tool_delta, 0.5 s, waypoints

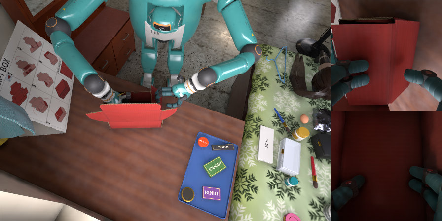R -120 774 438, 46 89 -1, 10 -6 -99, 70, tips 0 -44 145, 12 43 146, -12 43 146. L 28 709 458, -71 70 -8, 70 71 1, 48, tips 0 33 129, 12 -32 130, -12 -32 131. Base. Camera 796, 5 86 51, 100 -6 0

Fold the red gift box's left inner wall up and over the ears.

R495495512502500501485t500502499i500500500m500496502 L503501524477504497500t500500500i500500500m500499500 B500500500
